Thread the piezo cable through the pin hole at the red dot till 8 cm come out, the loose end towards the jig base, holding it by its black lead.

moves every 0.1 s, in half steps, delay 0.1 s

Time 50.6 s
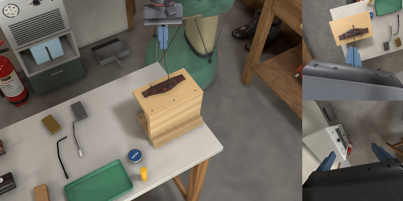C554 R362684587500600500536500407110e383676703 L506682431501595468400500498000e614654511

L502506499
L502502499
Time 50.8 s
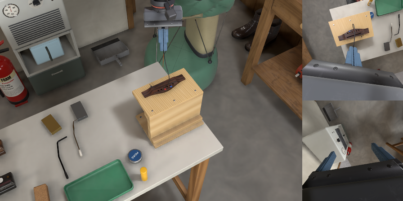C554 R362684587500600500536500407110e383676703 L505683431501595468400500498000e614655510

L503500501
L501498502
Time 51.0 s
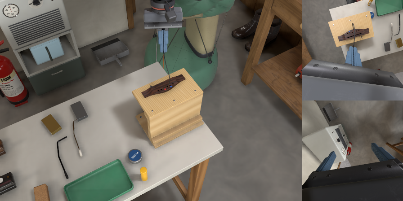C554 R362684587500600500536500407110e383676703 L506684430501595468400500498000e614655510

hold
hold
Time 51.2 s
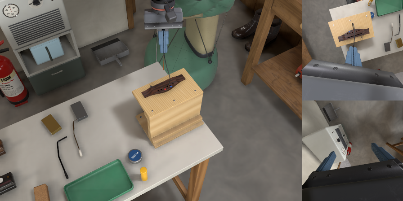C554 R362684587500600500536500407110e383676703 L506684430501595468400500498000e614655510

hold
hold
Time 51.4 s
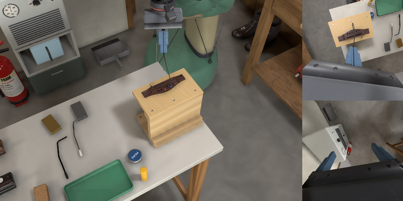C554 R362684587500600500536500407110e383676703 L506684430501595468400500498000e614655510

hold
hold
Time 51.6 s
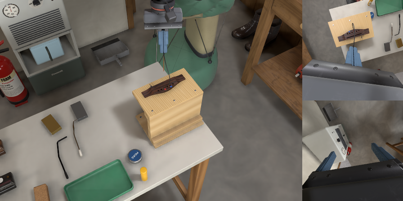C554 R362684587500600500536500407110e383676703 L506684430501595468400500498000e614655510

hold
hold
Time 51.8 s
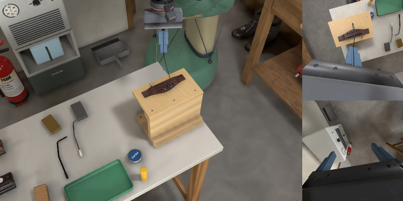C554 R362684587500600500536500407110e383676703 L506684430501595468400500498000e614655510

hold
hold
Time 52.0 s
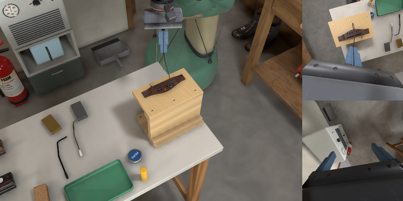C554 R362684587500600500536500407110e383676703 L506684430501595468400500498000e614655510

hold
hold
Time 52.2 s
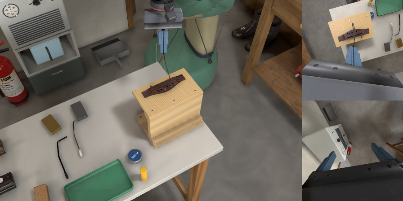C554 R362684587500600500536500407110e383676703 L506684430501595468400500498000e614655510

hold
hold
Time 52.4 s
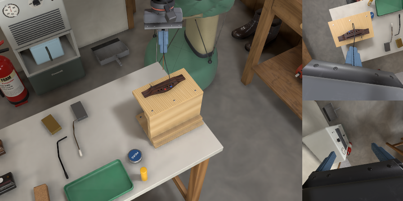C554 R362684587500600500536500407110e383676703 L506684430501595468400500498000e614655510

hold
hold
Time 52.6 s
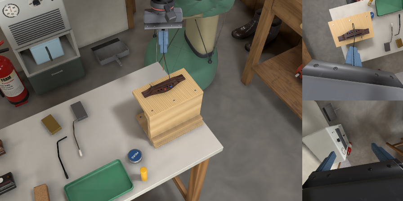C554 R362684587500600500536500407110e383676703 L506684430501595468400500498000e614655510

hold
hold
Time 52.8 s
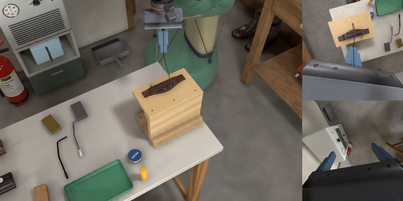C554 R362684587500600500536500407110e383676703 L506684430501595468400500498000e614655510

hold
L500496504498500501500
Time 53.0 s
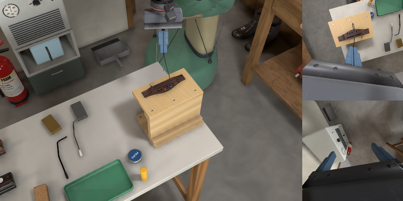C554 R362684587500600500536500407110e383676703 L506684430501595468400500498000e614655510

L497494507496500500500
L495492510493500500500
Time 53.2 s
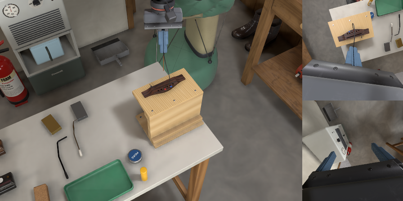C554 R362684587500600500536500407110e383676703 L505684430501594467400500498000e614655510

L494490513491500501500
L492490514488500500500
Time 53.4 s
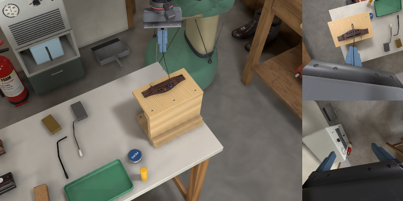C554 R362684587500600500536500407110e383676703 L504683431501593464400500498000e614654511

L492490514488500500500
L489490513488500500500
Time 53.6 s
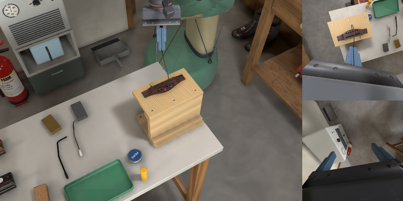C554 R362684587500600500536500407110e383676703 L504683432501592460400500498000e614653512

L491492512491500501500e494508487
L495496510493500500500e496520474
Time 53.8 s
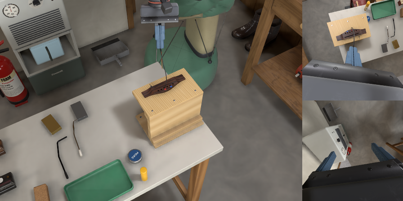C554 R362684587500600500536500407110e383676703 L502682434501590457400500498000e615653512

L497500507496500500500e495524473
L498500504e493514481
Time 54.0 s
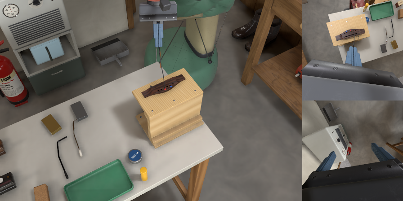C554 R362684587500600500536500407110e383676703 L502682434501589455400500498000e615656510

L499502503
L502502503
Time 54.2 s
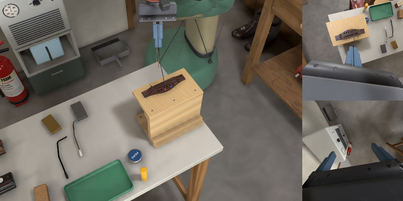C554 R362684587500600500536500407110e383676703 L501683434500589455400500498000e616657510

L504504502
L503504501
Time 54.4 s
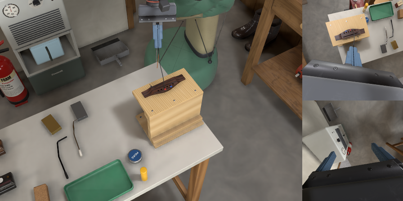C554 R362684587500600500536500407110e383676703 L502683434501589455400500498000e616657509

L500504500
L501502502
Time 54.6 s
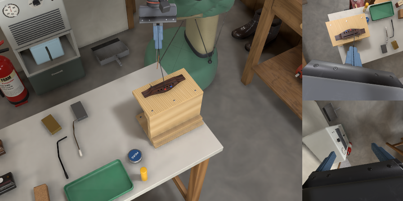C554 R362684587500600500536500407110e383676703 L502684434500589455400500498000e616657509

L501500502
hold
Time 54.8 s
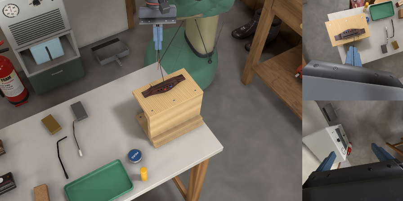C554 R362684587500600500536500407110e383676703 L502685434500589455400500498000e616658509

hold
hold
